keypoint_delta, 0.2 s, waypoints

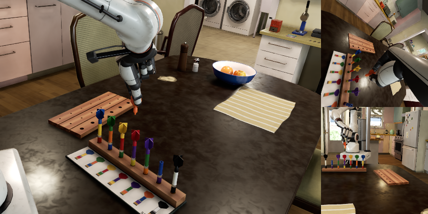R -29 387 819, 24 96 13, -31 -5 95, 0, tips 22 53 176, 25 77 178, 9 64 89, -14 61 79, -32 59 72. Camera 659, 5 45 89, 99 -11 0

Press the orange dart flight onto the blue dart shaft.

R536508472502499487508499489t507530487i504468485m500500500r500500500l501500500
